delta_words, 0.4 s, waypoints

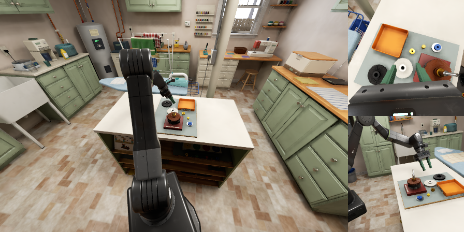R -10 513 754, 48 87 13, 27 0 -96, 53. Camera 669, 0 67 74, 100 0 0

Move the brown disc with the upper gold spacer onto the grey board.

R right 6 up 54 near 72 tipaway 0
